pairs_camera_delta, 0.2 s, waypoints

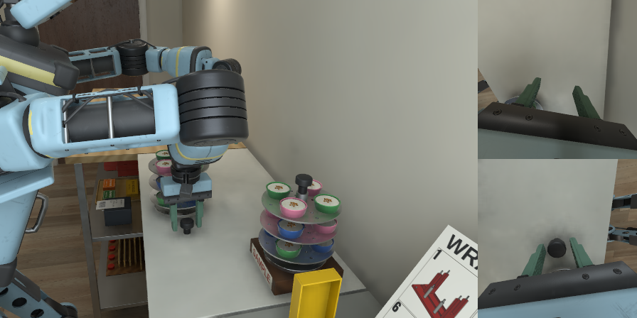R -127 156 884, -4 92 38, -93 10 -35, 48. L -44 -63 1138, -4 93 37, 99 9 -11, 63. Camera 507, 5 -93 -37

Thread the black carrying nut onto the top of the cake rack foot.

R: position x=+0 y=+0 z=+0 grip=-40 | L: position x=+0 y=+0 z=+0
